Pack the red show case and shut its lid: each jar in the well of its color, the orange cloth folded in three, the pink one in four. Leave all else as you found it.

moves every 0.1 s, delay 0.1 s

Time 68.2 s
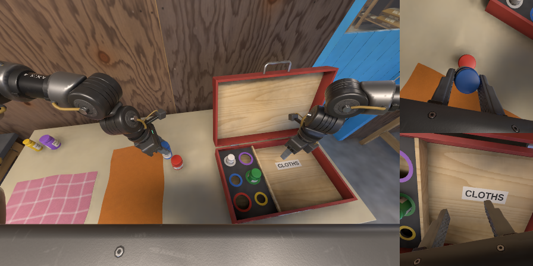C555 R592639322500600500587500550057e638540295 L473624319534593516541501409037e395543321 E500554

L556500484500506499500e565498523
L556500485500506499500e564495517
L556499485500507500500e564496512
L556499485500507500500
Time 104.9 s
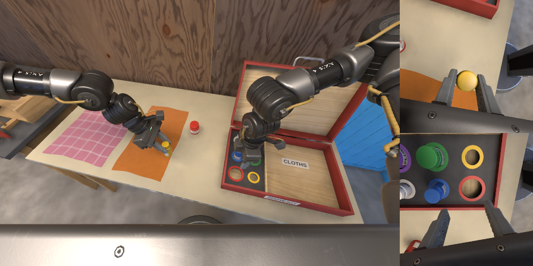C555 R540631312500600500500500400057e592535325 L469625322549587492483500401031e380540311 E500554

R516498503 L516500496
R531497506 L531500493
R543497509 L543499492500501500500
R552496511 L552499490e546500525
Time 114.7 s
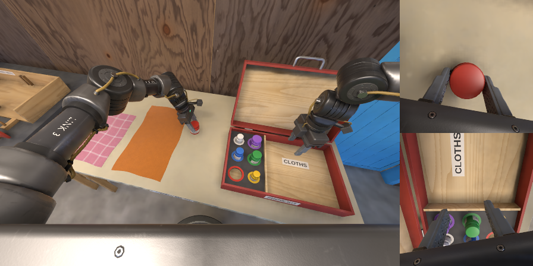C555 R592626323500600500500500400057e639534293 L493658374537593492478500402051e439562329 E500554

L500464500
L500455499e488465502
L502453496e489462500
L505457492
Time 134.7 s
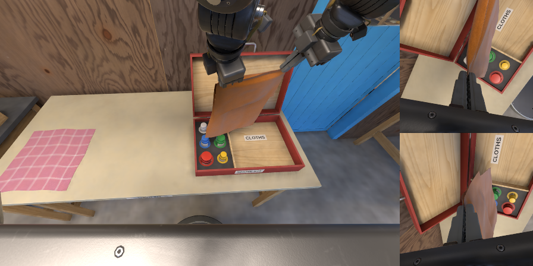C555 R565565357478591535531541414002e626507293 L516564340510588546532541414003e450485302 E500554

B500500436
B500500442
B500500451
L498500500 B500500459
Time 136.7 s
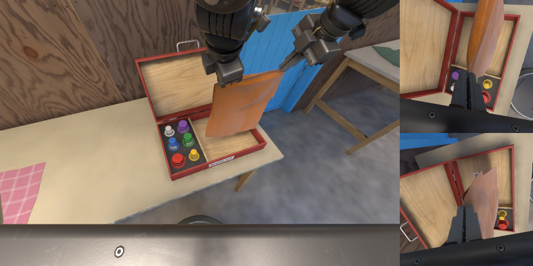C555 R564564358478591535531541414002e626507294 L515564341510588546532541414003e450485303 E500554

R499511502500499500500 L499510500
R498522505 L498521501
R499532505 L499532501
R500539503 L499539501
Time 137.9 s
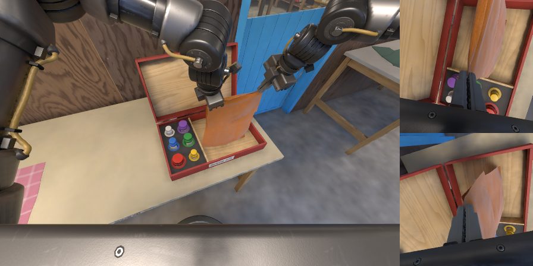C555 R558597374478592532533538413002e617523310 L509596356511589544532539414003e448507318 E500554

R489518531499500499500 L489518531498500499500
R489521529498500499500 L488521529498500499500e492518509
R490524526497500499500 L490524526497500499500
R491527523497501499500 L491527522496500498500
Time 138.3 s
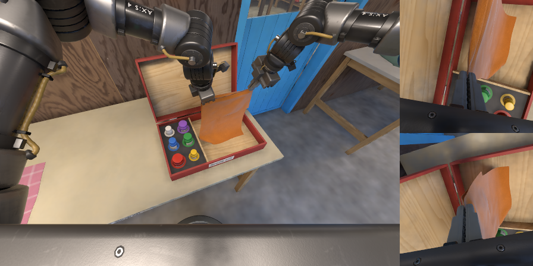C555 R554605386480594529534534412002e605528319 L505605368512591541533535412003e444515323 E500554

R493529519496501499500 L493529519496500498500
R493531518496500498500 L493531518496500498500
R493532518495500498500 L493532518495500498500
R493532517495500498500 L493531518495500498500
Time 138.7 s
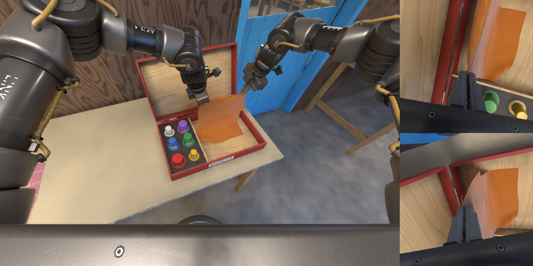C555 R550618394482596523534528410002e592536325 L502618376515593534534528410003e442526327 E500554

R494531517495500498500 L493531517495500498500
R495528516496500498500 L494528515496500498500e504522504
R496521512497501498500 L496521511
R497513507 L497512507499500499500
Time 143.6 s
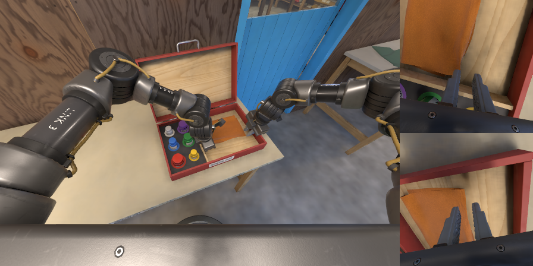C555 R560650361484597517535522409020e614553316 L510650344517594528534521408021e447550329 E500554

R500469499 L500469500
R500480500 L500480501
R500492500 L500492500
hold
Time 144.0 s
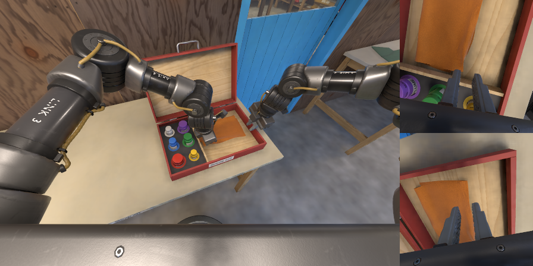C555 R560641360484597517535522409020e616547316 L510640344517595528534521408021e446543329 E500554

hold
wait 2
R500500500 B500500503
B500500509
B500500516
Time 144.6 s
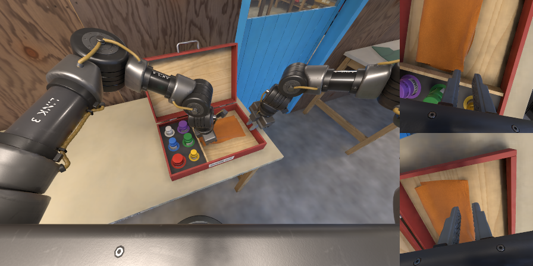C555 R560641361484597517535521409020e615547316 L510640344517595528534521408021e445543329 E500554

B500500522
R498500500 L498500500 B500500528
B500500534
B500500540
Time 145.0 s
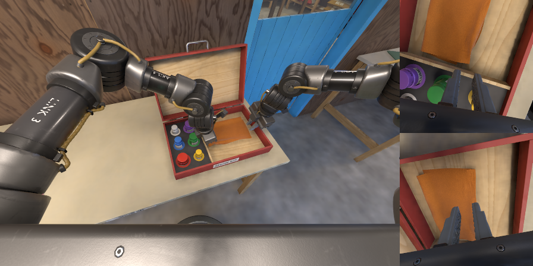C555 R560641361484597517535521409020e614548317 L510640344517595528534521408021e444543328 E500554

L499500500 B500500546
R499499500 B500500551
B500500555
B500500560
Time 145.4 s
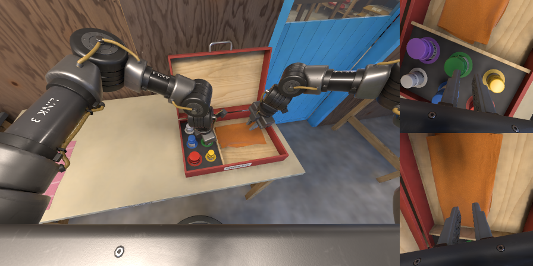C555 R560641361484597517535521409020e613547318 L510640344517595528534521408021e443543328 E500554

R499500500 L499499500500499500500 B500500565
B500500570
B500500572
B500500576
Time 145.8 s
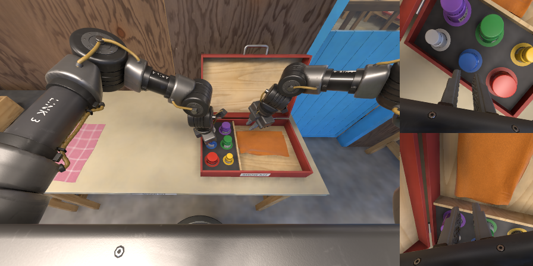C555 R559641361484597517535521409020e612548319 L510640344517595528535521409021e442543327 E500554

L499500499 B500500578
B500500582
R499499500 B500500582
B500500583
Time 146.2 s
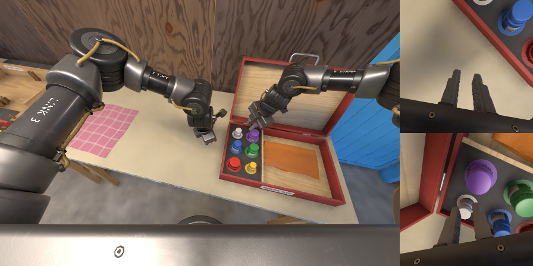C555 R559641361484597517535521409020e612548319 L510640344517595528535521409021e442543327 E500554

B500500584
B500500585
B500500587
B500500586
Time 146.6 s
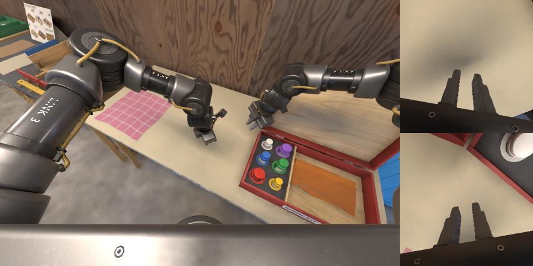C555 R559641361484597517535521409020e611547320 L510640344517595528535520409021e441543327 E500554

B500500584
B500500584
R500500499 B500500582
B500500579
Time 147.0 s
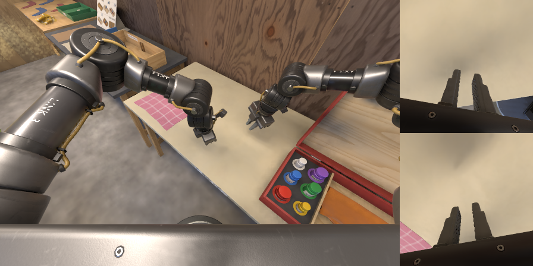C555 R559641361484597517535521409020e612547319 L510640344517595528535520409021e442543327 E500554

B500500575
B500500572
B500500569
B500500564
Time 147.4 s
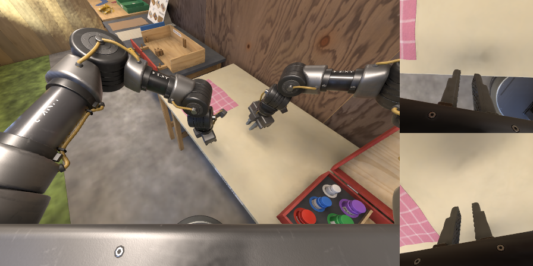C555 R559641361484597517535521409020e612548319 L510640344517595528535520409021e443543327 E500554

B500500560
L501500500 B500500557
B500500550
R501499499 B500500545
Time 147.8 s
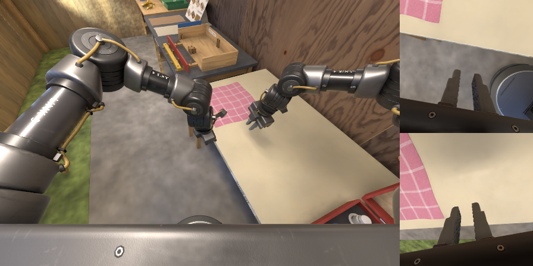C555 R559641361484597517535521409020e613548318 L510640344517595528535520409021e444544328 E500554

B500500539
L501499499 B500500533
R501500500 B500500528
B500500522
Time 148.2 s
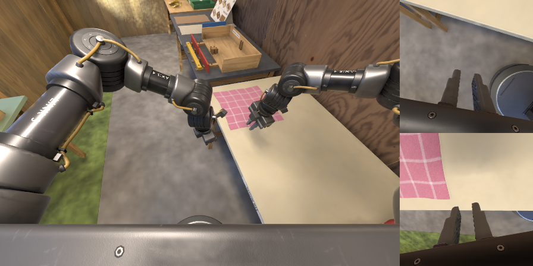C555 R560641361484597517535521409020e614547317 L510640344517595528535520409021e445543328 E500554

R501500499 B500500516
R501500499e500495500 L501500500500501500500 B500500509
Re500496500 B501500502
B505500493
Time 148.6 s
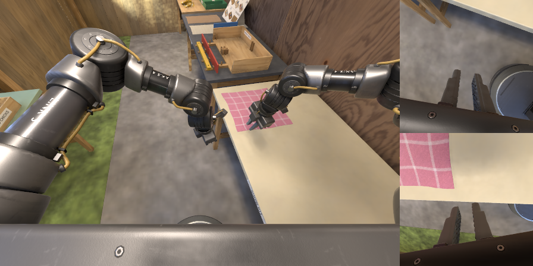C555 R560641360484597517535521409020e615547316 L510640344517595527534520408021e446544329 E500554

B511500482
B519500470
R502502502 L502501502 B526499459
R503502501 B533499449
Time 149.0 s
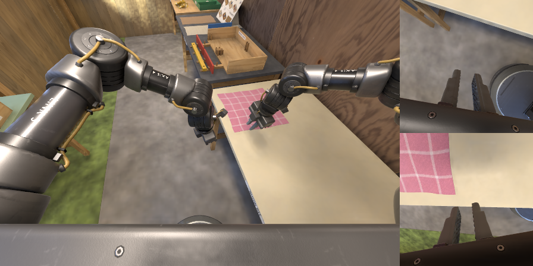C555 R560640361484597517535522409020e618546316 L510640344517595528534521408021e448543332 E500554

B538498442
R501500500500501500500 B543498435
L501500500 B546497430
B549497426
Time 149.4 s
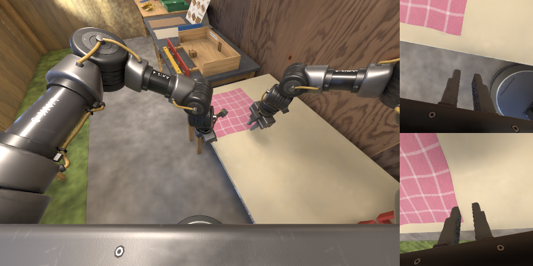C555 R560640360485597517534521408020e618546315 L511640344517595528534520408021e449543333 E500554

R501500500 B551496422
B553496420
R502500500 L502500500 B552496421
B551496424
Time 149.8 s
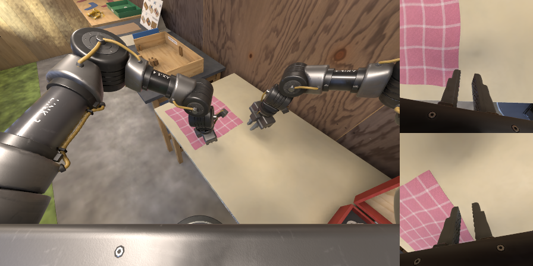C555 R561640360485597517534521408020e616546316 L511640344517595527534520408021e446543329 E500554

L500500499 B548496428
B546497432
B542497439
B536498446
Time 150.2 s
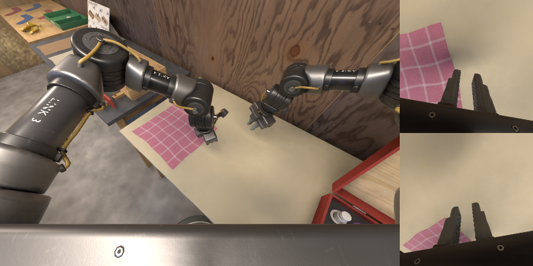C555 R560640360485597517534521408020e618546315 L511640344517595527534520408021e449543332 E500554

R499500499 B530498455
B524498465
R498498498 B517499474
L498499498 B509499487
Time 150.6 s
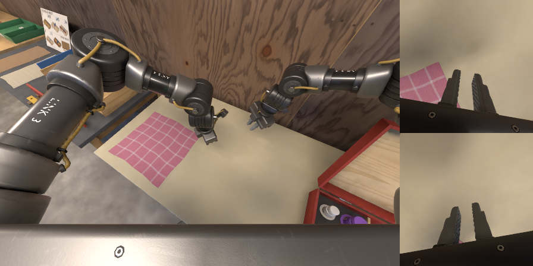C555 R560641360485597517534521408020e616546315 L511640344517595527534520408021e446543329 E500554

L497499499
R498498499
hold
hold
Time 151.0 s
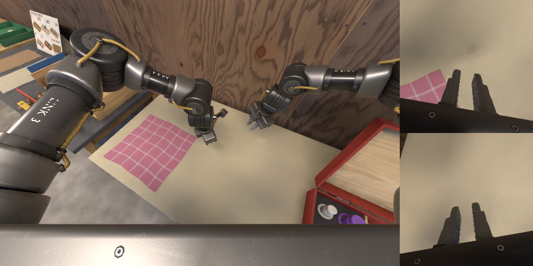C555 R560640361485597517534521408020e615546316 L510640344517595527534520408021e446543329 E500554

hold
hold
hold
R499499499500499500500
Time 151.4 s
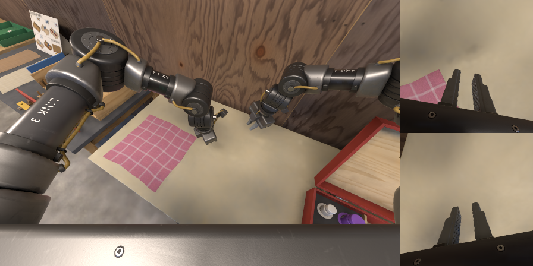C555 R560641360485597517534521408020e615546316 L510640344517595527534520408021e445543329 E500554

hold
R500500500
R500500500 B500500500
R495500498500501500500 L494500501500501500500
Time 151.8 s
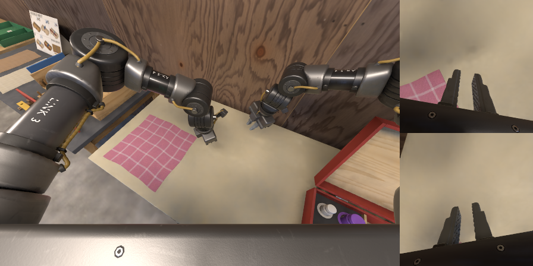C555 R560640361484597517535521409020e615546316 L510640344517595527534520408021e446543329 E500554

R488500495499503501520 L486501503499503500520
R475502491498507501500 L471502507498507501500
R463503488497510501500 L457503509497510501500
R455504485497512502500 L448503511497512500500e445495498
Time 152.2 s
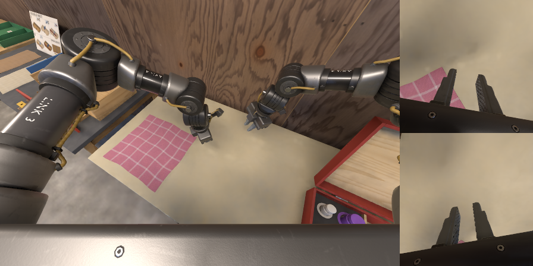C555 R553641358484597516528520406037e609548319 L502641346518595525528519406041e433543330 E500554

R452503484497513502500e469506516 L444504513497513500500
R452503483497514502500e464505516 L443504513497514501500
R452502483497514502500e462504515 L444503513497514501500
R453505483497513502500 L444504512497513501500
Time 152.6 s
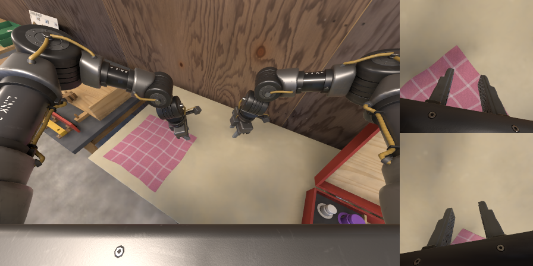C555 R534642351485598515509516402040e596551325 L480642351521596517510515402041e412542327 E500554

R452503484497513503500 L444503513497513501500
R452503484497513503500 L444504512497514502500
R452504483496514502500 L443504513497514501500
R453503483497513502500 L444503513497513501500e470505487
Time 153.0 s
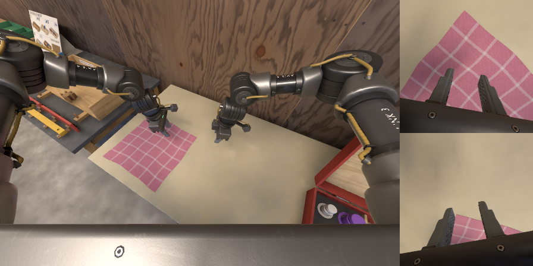C555 R514643344484598513490512401040e579554329 L456643356522597508490511401041e397541321 E500554

R453503483497513503500 L443503513497513501500e474509488
R452503484497513503500 L444504512497514502500e481508491
R453504484497513502500 L445504512497514502500e488506494
R453505483497513502500 L444504513497514502500e492509496
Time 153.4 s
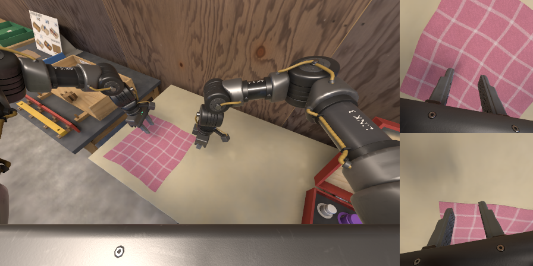C555 R494645338483598512471507405040e561559330 L433645361521598500471506404041e388545317 E500554

R453504484497513503500 L444504513497513501500e495513498
R458507485497512502500 L450508511497512501500e502515503
R465513487497510502500 L458514509498510501500e508517505
R476521492498507502500 L472522506498507501500e513522507
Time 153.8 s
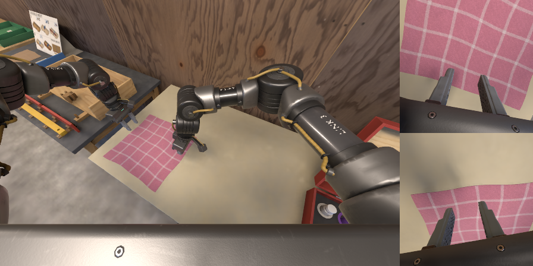C555 R476648331483598511454502411040e545563327 L411648366520598492455502411041e388550317 E500554

R486527495499504501500 L483527504499504501500
R494526498500502500500 L493526502
R498518500 L498518501501501501500
R500510499 L500510499
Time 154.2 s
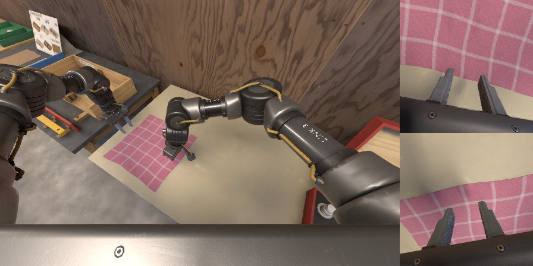C555 R470658329482598510449500414040e540570324 L404658367519598489450500413041e392558319 E500554

R501503499 L501503500
hold
hold
L500500500
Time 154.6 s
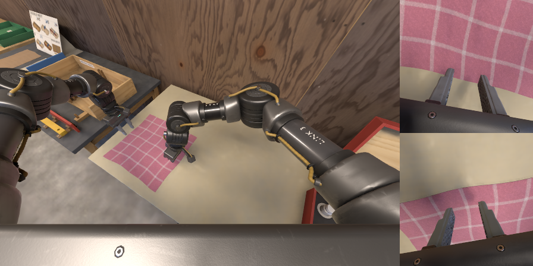C555 R471660329482598510449500414040e540571324 L405660368518598490450500414041e393559319 E500554

R500501500 L499501500
R500503500 L500503500
R501507500 L500507500
R501512500 L501512500
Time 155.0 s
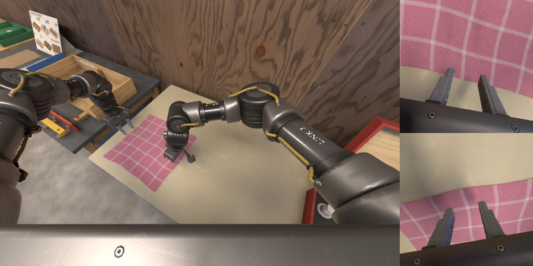C555 R471660330482598510450500414040e540572324 L405660368518598490450500414041e393560319 E500554

R501515500 L500515500
R500515500e499508497 L500515501
R500513500e499505498 L500513500
R500510500 L501510500
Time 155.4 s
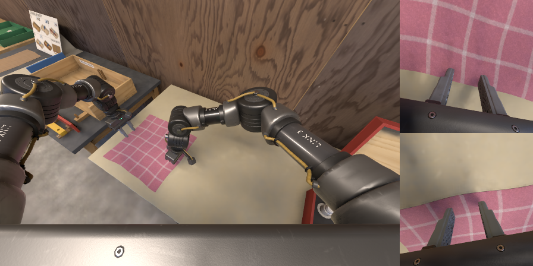C555 R471667329482598510450500414040e539576323 L405667368518598490450500414041e396565320 E500554

R501508500 L500508500
hold
R501502500 L500502500e503508500
L501502501e503507500
